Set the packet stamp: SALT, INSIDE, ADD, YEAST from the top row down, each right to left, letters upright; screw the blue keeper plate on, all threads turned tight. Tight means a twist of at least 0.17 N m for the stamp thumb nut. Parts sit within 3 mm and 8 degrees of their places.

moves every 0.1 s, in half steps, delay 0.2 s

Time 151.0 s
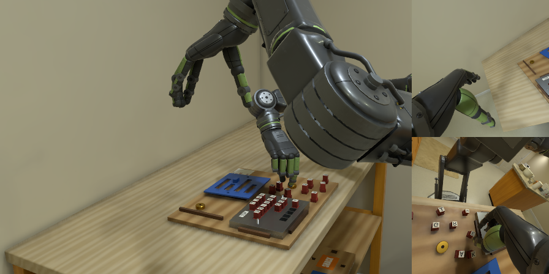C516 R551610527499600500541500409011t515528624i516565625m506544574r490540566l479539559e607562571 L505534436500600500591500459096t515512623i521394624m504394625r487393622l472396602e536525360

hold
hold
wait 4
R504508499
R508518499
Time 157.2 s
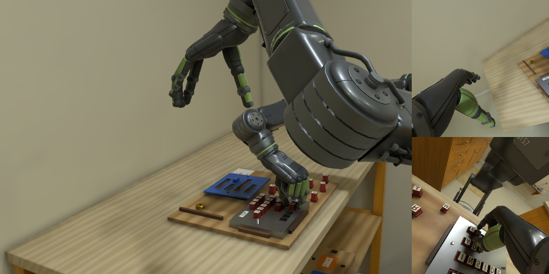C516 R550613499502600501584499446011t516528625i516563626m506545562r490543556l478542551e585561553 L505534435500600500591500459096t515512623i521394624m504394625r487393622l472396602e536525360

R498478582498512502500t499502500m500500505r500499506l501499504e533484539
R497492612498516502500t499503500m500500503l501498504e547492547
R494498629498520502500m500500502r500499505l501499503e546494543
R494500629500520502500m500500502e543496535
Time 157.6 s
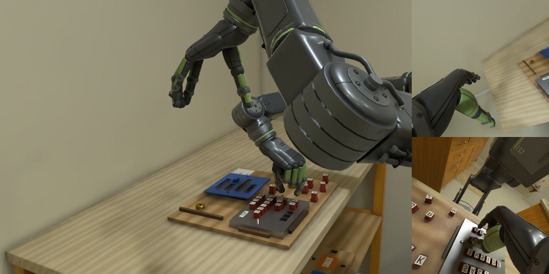C516 R549608509501600500581500441013t516526625i515566626m506543568r490541561l479540555e589557558 L505534435500600500591500459096t515512623i521394624m504394625r487393622l472396602e536525360

R497506600500514502500m500500502l500500502e526494522
R497512567500510502500m500500502r500500501e516500511
R500514535m500500502
R502514512m500500502l500501501
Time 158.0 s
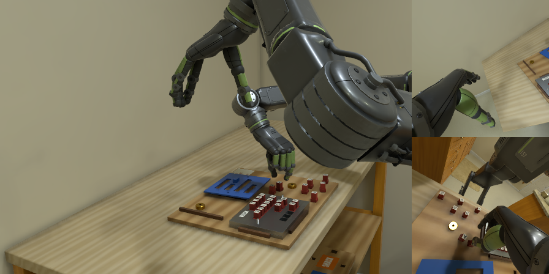C516 R548608535499600499572500430012t515528625i515566626m506543571r490540565l479538558e598556566 L505534436500600500591500459096t515512623i521394624m504394625r487393622l472396602e536525360

R502508502m500500502
Rm500500502
R502500498
hold
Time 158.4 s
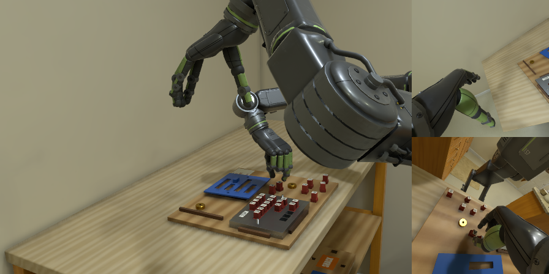C516 R547611540499600499570500429012t515528625i515566626m507543573r490540566l478539559e600557567 L505534436500600500591500459096t515512623i521394624m504394625r487393622l472396602e536525360

hold
hold
hold
R506508501t500501500
R508518501
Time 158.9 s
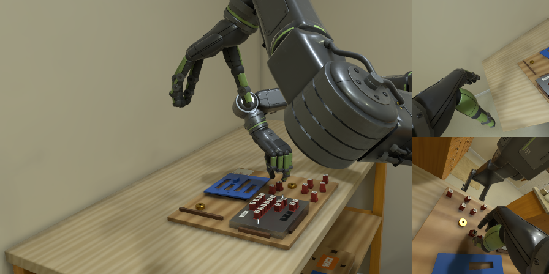C516 R547611540499600500570501429012t515528625i515566626m507543574r490540566l478539559e599557567 L505534436500600500591500459096t515512623i521394624m504394625r487393622l472396602e536525360

R508520499
R504518499t500505500i500494500
R502512500t500505500
Rt500505500i501493500
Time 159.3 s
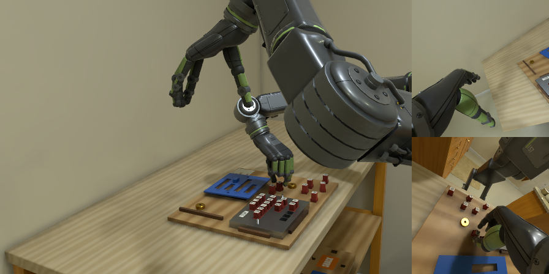C516 R548615540499600500570501429011t515529625i515566626m507543574r490540566l478539559e600559567 L505534436500600500591500459096t515512623i521394624m504394625r487393622l472396602e536525360

Rt500505500i501495500
Rt500503499i501495499
Rt500507497i501492497m500500498r500500498l501500499
R502496502t501511496i502488495m500500497r500500497l501500497
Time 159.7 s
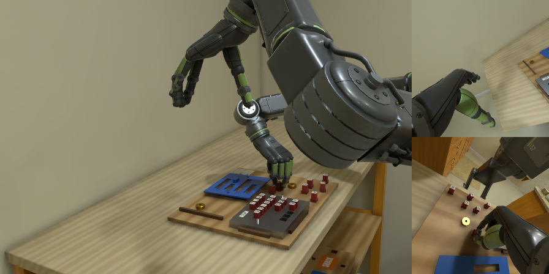C516 R548617540499600500570501429003t515534625i516559626m507543574r490540566l478539559e600560567 L505534436500600500591500459096t515512623i521394624m504394625r487393622l472396602e536525360

R502490502t501512496m500500497
R502482500m500500497r500500497
R503464495502500500500i501490497m500500497r500500497l501500498
R502450487504498499500m500500497l501500498
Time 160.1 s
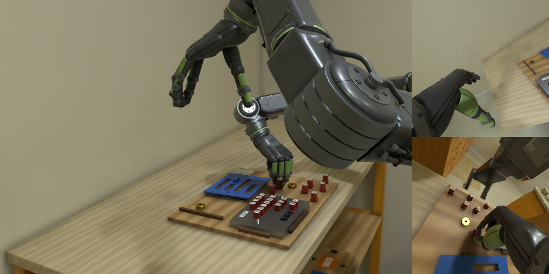C516 R548615540499600500570501429001t515534624i517557625m507543571r490540563l479539557e600559567 L505534436500600500591500459096t515512623i521394624m504394625r487393622l472396602e536525360

R502452463508494501500m500500497r500500497l500500498
R501466435512490500500m500500497l500500498e475476484
R500480405520486501500
R500492382527484501500t502511497m500500497r500501497l500501498
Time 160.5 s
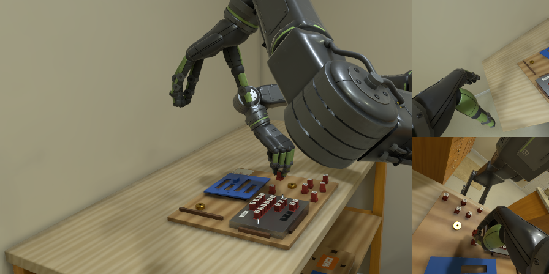C516 R548606535499600504572504431001t515534624i516558625m507544568r490540560l479539555e599556567 L505534436500600500591500459096t515512623i521394624m504394625r487393622l472396602e536525360

R501498374527482501500
R501500376525482504500e428486423
R501502390523482506500m500501498r500501499l500501499
R503504412519486505500
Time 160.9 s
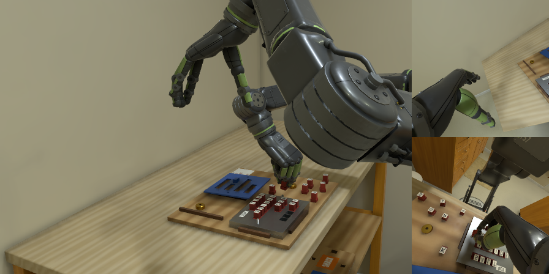C516 R547605510496597523580517443001t515535624i516558626m507544565r490541557l478540552e587553557 L505534435500600500591500459096t515512623i521394624m504394625r487393622l472396602e536525360

R503514445511492502500
R502526475504496501500r500501499l500501499
R503524493
R504516499
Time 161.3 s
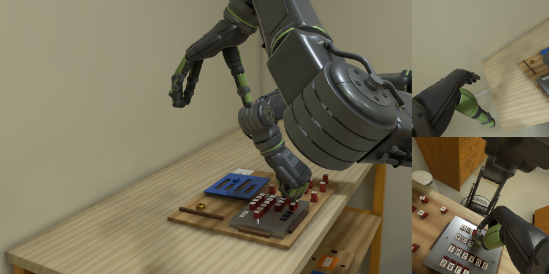C516 R547608493491593535585525453002t515535624i516558626m507545563r490541557l478541552e575551542 L505534435500600500591500459096t515512623i521394624m504394625r487393622l472396602e536525360

hold
R502500502
hold
hold
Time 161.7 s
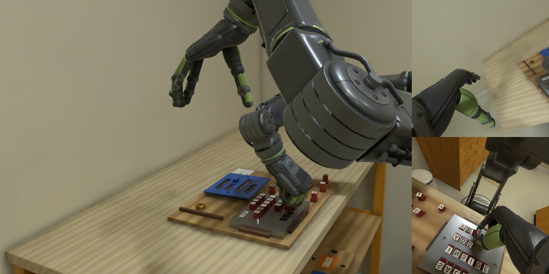C516 R547611493491593535585526453002t515535624i516558626m507545563r490542556l478542551e575554540 L505534436500600500591500459096t515512623i521394624m504394625r487393622l472396602e536525360

hold
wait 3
R505506503500504498500
R505512505499506496500
R504508501491504495500
